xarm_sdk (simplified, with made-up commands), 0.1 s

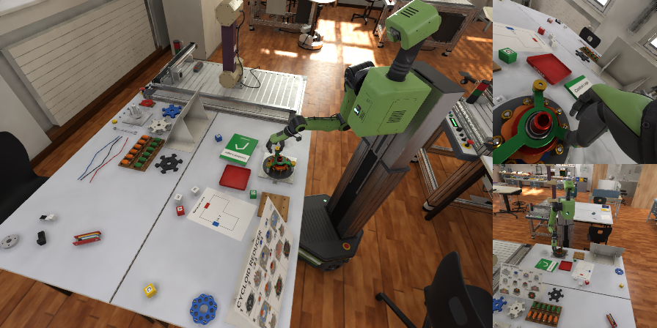R 379 -228 810, -1 0 -100, 97 -22 0, 30, tips 16 24 124, 24 69 126, 6 69 125, -10 40 66. Base. Camera 748 721 1789, -14 -66 -74, -98 17 3
arm.set_servo_cartesian([378.5, -227.7, 809.5, -179.8, 0.3, 77.0])
arm.set_gripper_position(264)
arm.move_thumb(16.2, 24.0, 124.4)
arm.move_index(23.7, 68.8, 125.8)
arm.move_middle(6.1, 68.7, 124.8)
arm.move_ring(-9.9, 40.2, 66.4)
base.move(0.0, 0.0, 0.0)

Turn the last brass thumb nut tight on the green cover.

arm.set_servo_cartesian([338.1, -239.8, 809.4, -180.2, 0.0, 76.0])
arm.set_gripper_position(224)
arm.move_thumb(16.2, 26.0, 124.4)
arm.move_index(23.7, 68.8, 125.9)
arm.move_middle(6.1, 68.9, 124.8)
base.move(0.4, 0.0, 0.1)
